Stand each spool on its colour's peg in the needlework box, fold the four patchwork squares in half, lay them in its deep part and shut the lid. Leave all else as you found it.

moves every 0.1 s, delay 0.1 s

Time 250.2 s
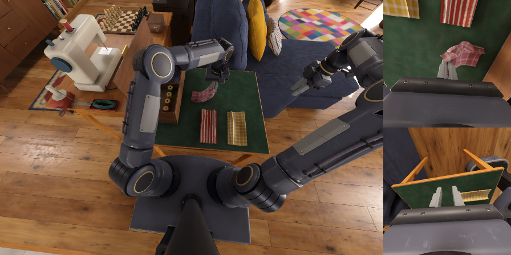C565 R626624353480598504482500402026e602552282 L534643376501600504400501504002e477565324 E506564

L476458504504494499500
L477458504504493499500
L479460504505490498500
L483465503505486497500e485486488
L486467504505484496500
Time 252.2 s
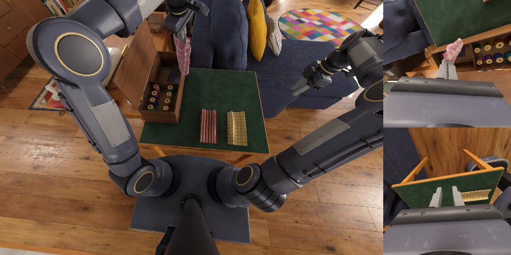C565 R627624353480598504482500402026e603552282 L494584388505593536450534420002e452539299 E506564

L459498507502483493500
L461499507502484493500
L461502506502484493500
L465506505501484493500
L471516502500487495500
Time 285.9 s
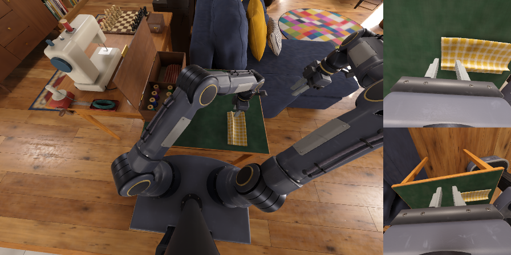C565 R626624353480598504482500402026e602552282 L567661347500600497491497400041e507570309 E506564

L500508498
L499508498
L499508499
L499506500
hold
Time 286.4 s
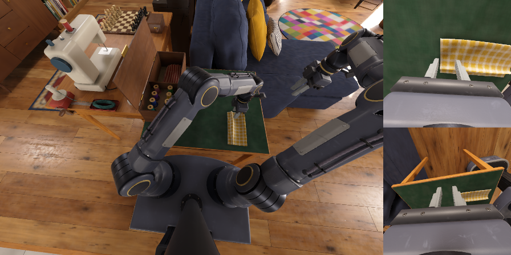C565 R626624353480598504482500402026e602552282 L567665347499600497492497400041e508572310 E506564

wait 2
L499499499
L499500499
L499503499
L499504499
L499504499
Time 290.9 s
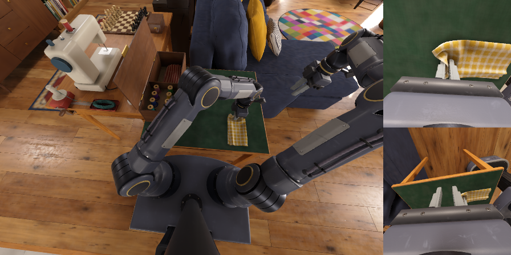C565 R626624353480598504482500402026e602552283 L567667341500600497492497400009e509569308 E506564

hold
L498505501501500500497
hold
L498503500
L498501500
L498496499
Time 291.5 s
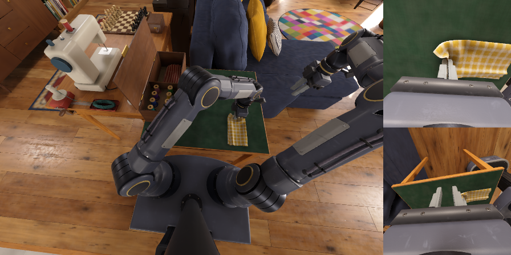C565 R626624353480598504482500402026e602552283 L567667341500600497492497400002e508569308 E506564

L498491499501500500504
L498485498502501500500
L499482497
L499482496501500500500
L499483497501500500500
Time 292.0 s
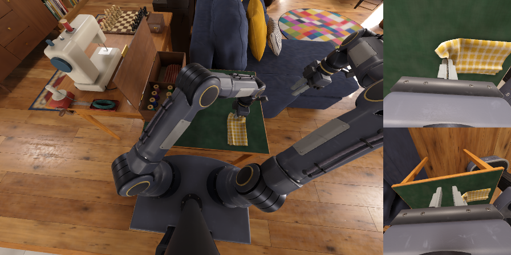C565 R626624353480598504482500402026e602552282 L567661341500600499491499400002e507566306 E506564

L499485497
L499487497501500500500
L499489498
L499492498
L499495499
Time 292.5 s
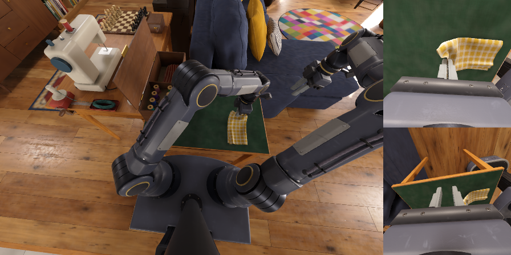C565 R626624353480598504482500402026e602552282 L567654340500600500491500400002e506562303 E506564

hold
hold
hold
L498492498501500500500
L497484497502500500500
L496473496503500499500
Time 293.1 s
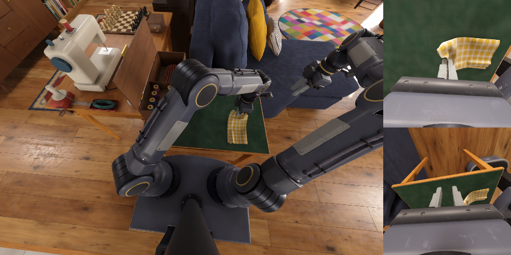C565 R626624353480598504482500402026e602552282 L566652339500600501491501400002e505561302 E506564

L495467495503500499500
L493460494503500500500
L491457495503500500500
L488456498504500500500
L483457501505500500500
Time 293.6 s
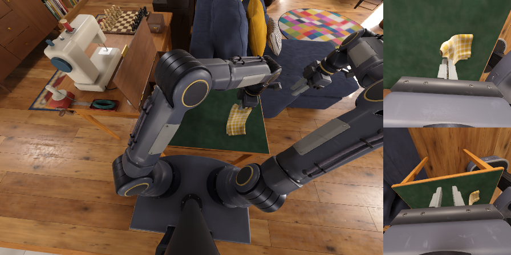C565 R626624353480598504483500402026e602552283 L563633337501600507491507401002e499551296 E506564

L479460505505500500500
L475461509506500499500
L472464513506500499500
L470466514506500500500e473486496
L469468515505500500500e474489497
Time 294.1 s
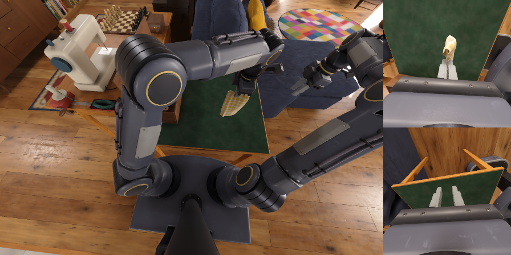C565 R626624353480598504482500402026e602552283 L552613342502599517491517402002e487541290 E506564

L469468516506500500500
L470468515506500500500
L469468516506500500500
L467469517506500499500
L465471518506500499500
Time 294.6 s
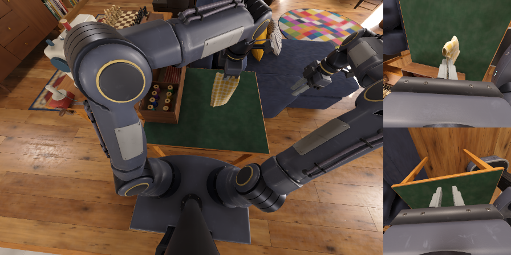C565 R626624353480598504482500402026e602552283 L536597350503596526491526404002e474536287 E506564

L465475518506500500500
L464478520506500500500
L463481521505500500500
L462484522
L461488522502500500500
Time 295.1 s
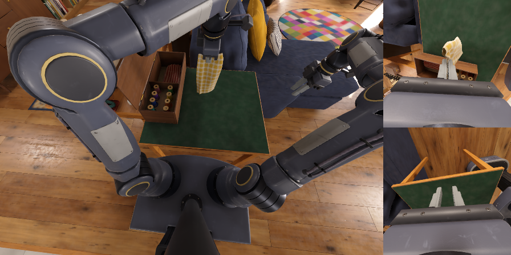C565 R626624353480598504482500402026e603552283 L518586361503594535491535407002e462533284 E506564

L461492522502500500500
L460495522502500500500
L460497522502499500500
L460497523502499499500
L461498523502500499500
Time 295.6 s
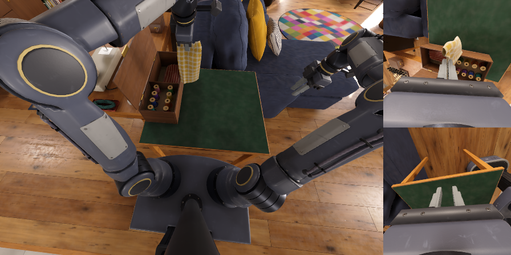C565 R627624353480598504482500402026e603552283 L496582374504592538492538408002e453533285 E506564

L460498523502500500500
L460498523502500500500
L460499523502500500500
L461501523502500500500
L462509521502500500500
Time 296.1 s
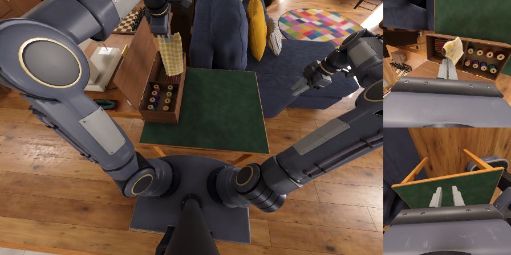C565 R627624353480598504482500402026e603552283 L478582385504591540492541409002e449534288 E506564

L467518518
L476529511500500500500
L488534503499500500500
L494536498498500500500
L498531497498500500500
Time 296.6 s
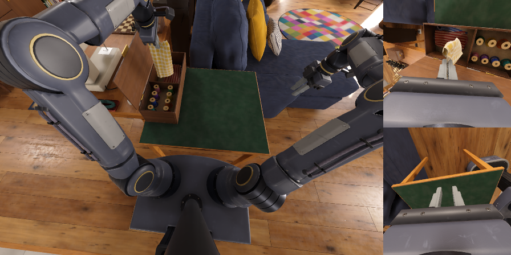C565 R627624353480598504482500402026e603552282 L466595392504591540492540409002e446536292 E506564

L499526497
L500521497499500500500
L499516497
L499511498499500500500
L499505498
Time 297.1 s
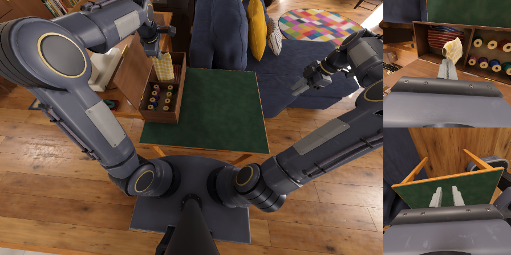C565 R627624353480598504482500402026e603552282 L466607391504592538492538408002e446537293 E506564

hold
hold
hold
hold
hold
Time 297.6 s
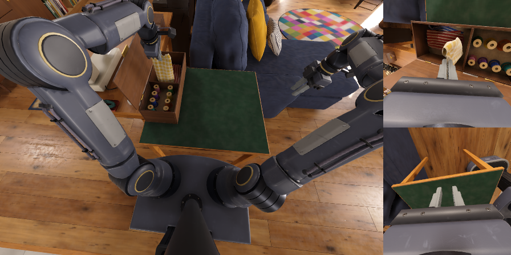C565 R627624353480598504482500402026e603552282 L466608391504593538492538408002e446537294 E506564

hold
L500504499
L501510498
L503516498
L504519499
L503521505499499500500
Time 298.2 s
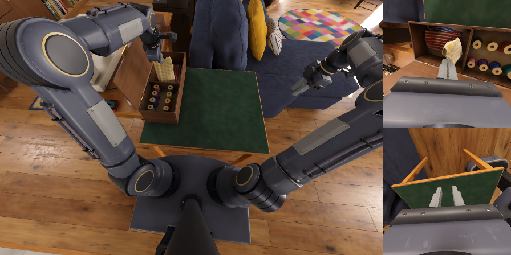C565 R627624353480598504482500402026e603552282 L467612390504593538492538408002e446537294 E506564

L502522512
L501520518499500500500
L501520519
L500519519499500500500
L501519519499500500500
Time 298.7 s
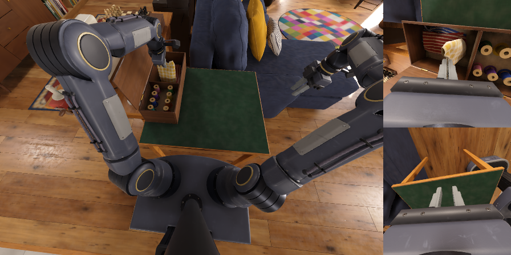C565 R627624353480598504482500402026e603552282 L468623398503593536492536407002e450542303 E506564

L501519519499500500500
L501519519499500500500
L501519519
L501519520499500500500
L500519520
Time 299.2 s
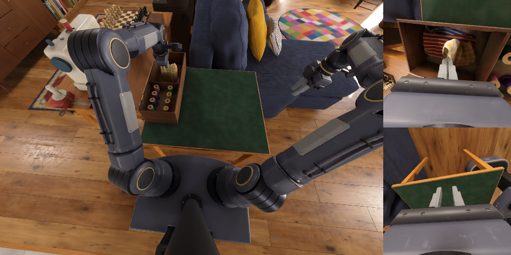C565 R627624353480598504482500402026e603552282 L469634408503594533492533406002e453551315 E506564

L500519520499500500500
L500519520
L501518519499500500500
L501519519
L501519519
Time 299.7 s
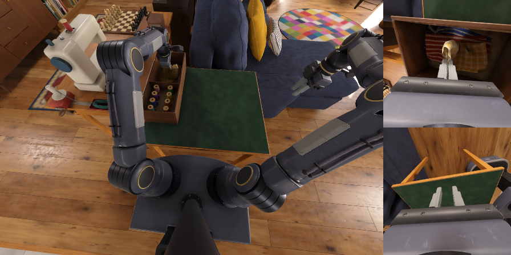C565 R627624353480598504482500402026e603552282 L470644419503595531492531405002e456562326 E506564

L500518518500500500500
L500515517499500500500
L500513515
L500511512
L500509508
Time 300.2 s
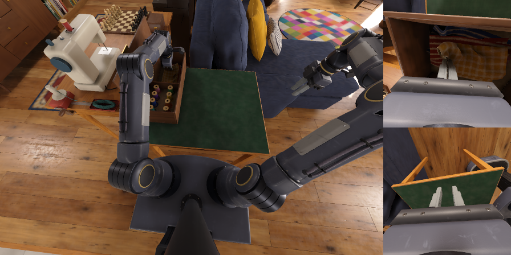C565 R627624353480598504482500402026e603552282 L470653428503596529492529405002e459577335 E506564

L500506505500500500500
L500502503
hold
L499499499
hold
hold
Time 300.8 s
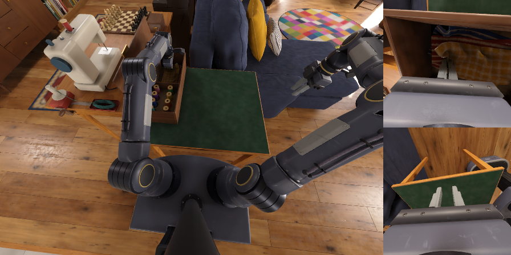C565 R627624353480598504482500402026e603552282 L470655430503596529492529405002e459582337 E506564

L500499501500500500522
L500499503
L500500504
L500500505
L500499504
L499498503
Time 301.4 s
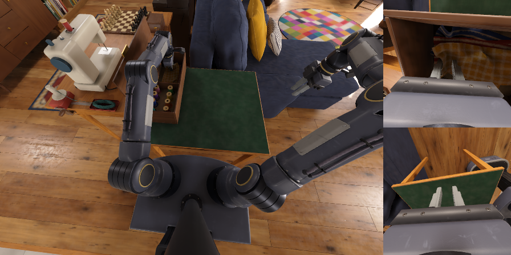C565 R627624353480598504482500402026e603552282 L471655433502596529492529405024e460587339 E506564

L499499501
L499499500
hold
hold
hold
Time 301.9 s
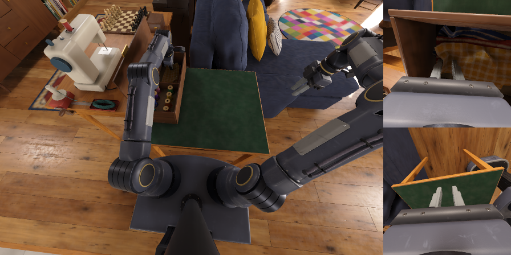C565 R627624353480598504482500402026e603552282 L470655434502596529492529405024e460588339 E506564

L500495499
L500491500501500500500
L500485501502501500500
L499481501502501500500
L499477499502500500500
L499477495502500500500
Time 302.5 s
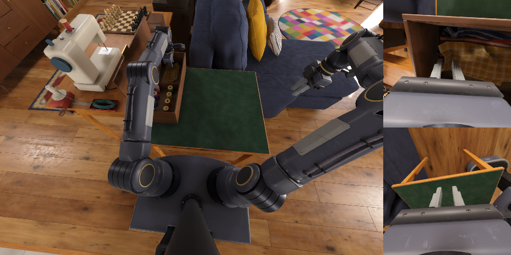C565 R627624353480598504482500402026e603552282 L471649435503595531491531405024e460586338 E506564

L499477491
L499477488
L498478486
L498479485
L498480485
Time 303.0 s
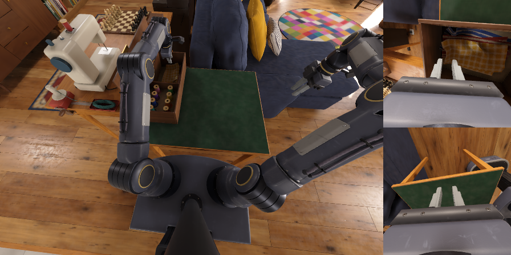C565 R627624353480598504482500402026e603552282 L470638431503594533491533406024e459575334 E506564

L498482486
L498484488
L499487490
L498490492
L498493494
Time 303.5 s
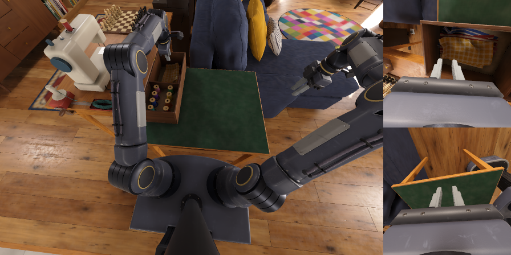C565 R627624353480598504482500402026e603552282 L470630425503594533491533406024e458565328 E506564

L499496496
hold
hold
hold
L499493496501502500506
L498485491502506501500
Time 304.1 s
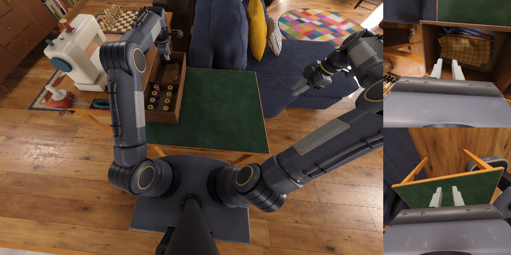C565 R627624353480598504482500402026e603552282 L470628423503595532491533406024e457563327 E506564

L498475485503509503500
L497470481503512505500
L496464478503514506500e487476477
L496461476504516506500e485475474
L494460475504516506500
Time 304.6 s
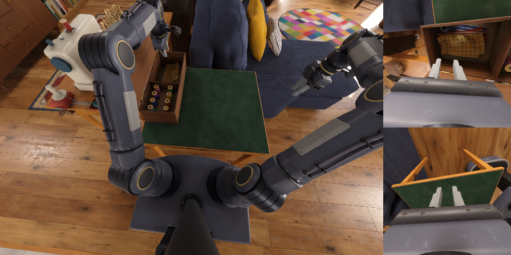C565 R626624353480598504483500402026e603552282 L469616416503593536473536411030e453553317 E506564

L493462474504516506500
L491467476504516506500
L490472478503516507500
L489476479503516507500
L488476479503516508500
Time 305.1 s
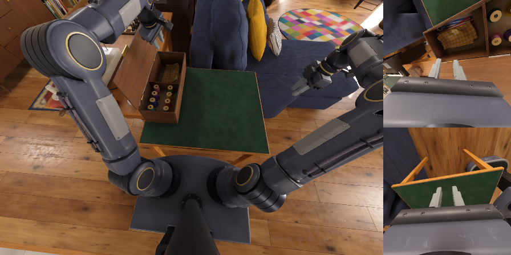C565 R627624353480598504482500402026e603552282 L465598404504590542445537425030e446542302 E506564

L487477479504515508500
L487477478504515508500
L487479479503515507500
L487480481503514507500
L489484484502511506500
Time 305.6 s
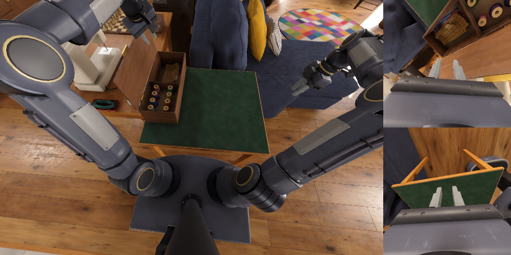C565 R627624353480598504483500402026e603552283 L459586393504588547422532447030e439537289 E506564

L492485486502510505500
L494489489502507503500
L495492492501505502500
L497496496
hold
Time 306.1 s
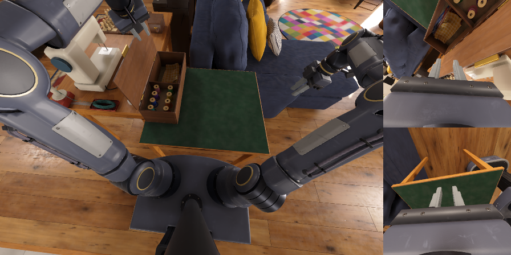C565 R627624353480598504482500402026e603552283 L455580387505587550412527461030e435535282 E506564

L499499499500500500500
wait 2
L496499497501502501500
L492499495501505502500
L487499493501509503500
L483499492501511504500
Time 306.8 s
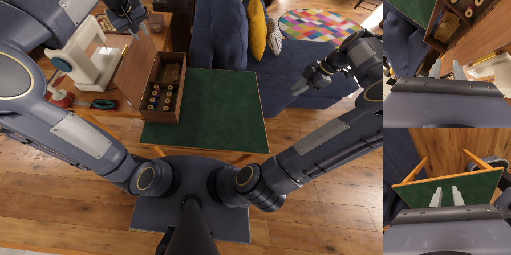C565 R627624353480598504482500402026e603552283 L454579386505586550410526465030e434535280 E506564

L480498490501513505500
L478497489501514506500
L478497489501515506500
L478498489501515507500
L479500489501515506500
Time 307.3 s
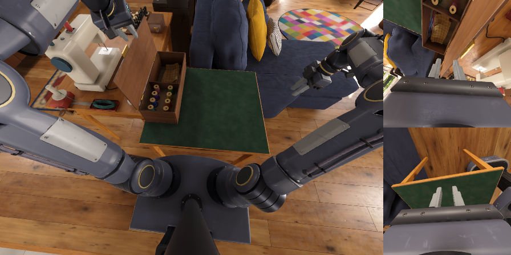C565 R627624353480598504482500402026e603552283 L444578382509586550402518487030e430535275 E506564

L481502490501515506500
L485508492501511504500
L490515494501506503500
L496519496
L499517498
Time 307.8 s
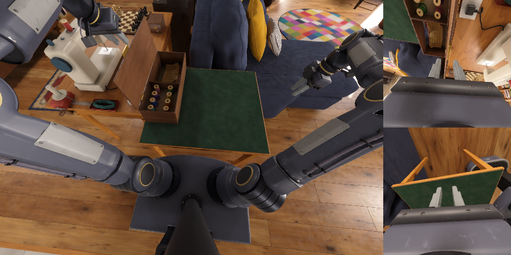C565 R627624353480598504482500402026e603552283 L436582378512586549401509508030e428535270 E506564

L500513498500500500500
L500509499
L500504499
L500501499
hold
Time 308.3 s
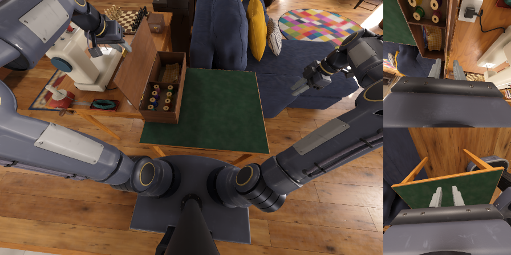C565 R627624353480598504482500402026e603552283 L436588378512586549401509509030e428535270 E506564

hold
hold
hold
L500499499500500500493
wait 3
L499500499500500500493
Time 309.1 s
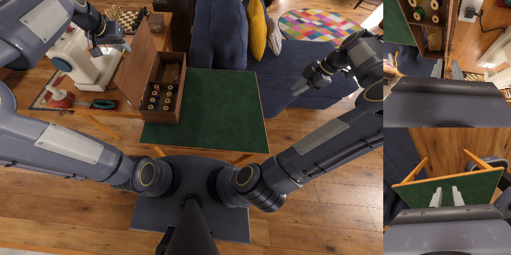C565 R627624353480598504482500402026e603552283 L436588377512586549401509509023e428535270 E506564

hold
L499500499500500500496
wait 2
L500499499
L501499499
L503499499501500502500
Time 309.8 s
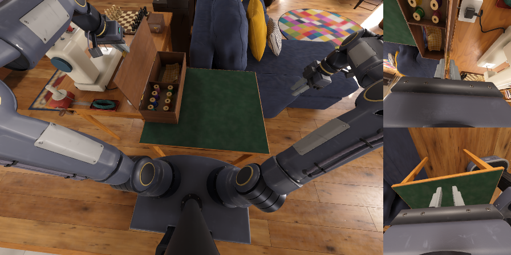C565 R627624353480598504482500402026e603552283 L436588377512586549401509509012e428535270 E506564

L507499498501500504500
L510498498501500506500
L513498497500500508500
L517499497501500509500
L521500497501500511500
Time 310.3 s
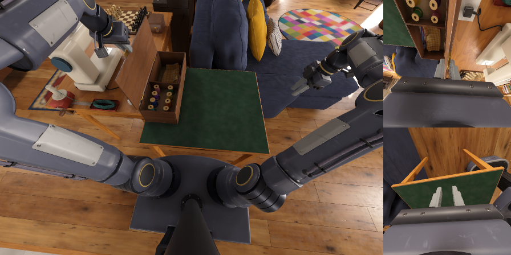C565 R627624353480598504482500402026e603552283 L439588377505586550400500509012e429534270 E506564

L524501497501500513500
L525503497501500515500
L527504497502500516500
L528506497502500516500
L529508496502500517500
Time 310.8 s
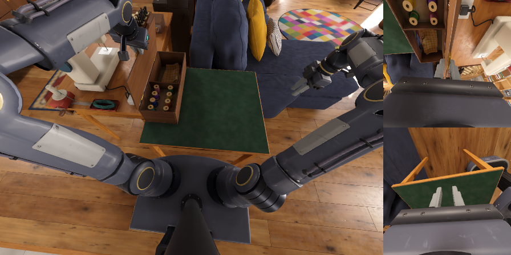C565 R627624353480598504482500402026e603552283 L451589376484584552403476508012e431534273 E506564

L528510496501500517500
L527512497501500517500
L526513497501500517500
L524515497502500517500
L524516497502500517500
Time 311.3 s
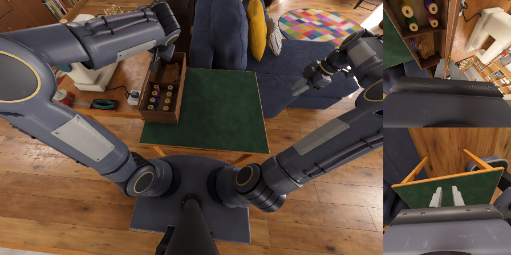C565 R627624353480598504482500402026e603552283 L465594375460574554415448507012e441534283 E506564

L522517497502500516500
L521518497501500516500
L520520497501500517500
L518522497502500517500
L517523497502500517500
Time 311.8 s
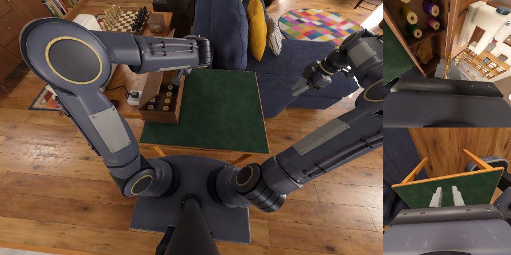C565 R627624353480598504482500402026e603552283 L477604374440557556434425506012e458537295 E506564

L515523498501500516500
L513523498501500516500
L511522498502500515500
L509521498502500514500
L508520499501500513500
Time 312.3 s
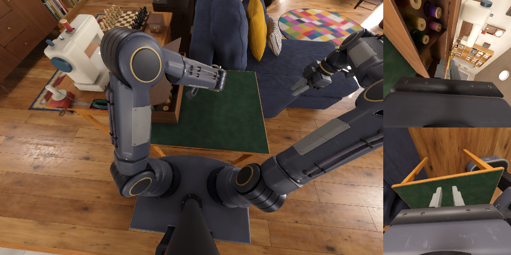C565 R626624353480598504482500402026e602552282 L485616373426536557458409503012e478546304 E506564

L506518499501500511500
L504516499501500510500
L503514498501500509500
L502511499500500507500
L501509499500500505500
